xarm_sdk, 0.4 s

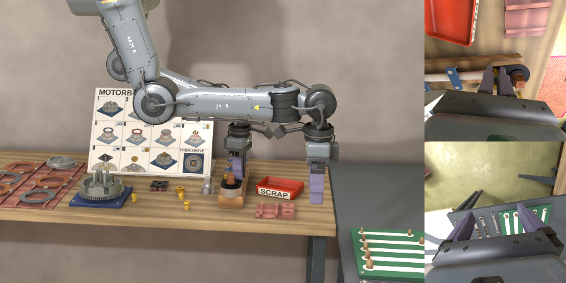R 506 -245 218, 0 0 -100, 0 100 0, 94. L 301 214 86, 0 0 -100, -26 -97 0, 14. Base. Camera 425 -1711 775, -10 95 -29, 99 11 0
right.set_servo_cartesian([505.9, -244.5, 217.6, -179.9, 0.0, 180.0])
right.set_gripper_position(850)
left.set_servo_cartesian([301.1, 213.7, 86.3, -179.9, -0.1, -15.1])
left.set_gripper_position(127)
base.move(0.0, 0.0, 0.0)

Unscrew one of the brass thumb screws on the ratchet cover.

right.set_servo_cartesian([505.0, -243.4, 216.9, -180.0, 0.0, 180.0])
left.set_servo_cartesian([299.2, 214.7, 86.4, -180.0, 0.4, 0.3])
left.set_gripper_position(0)
base.move(-0.2, 0.1, 0.0)
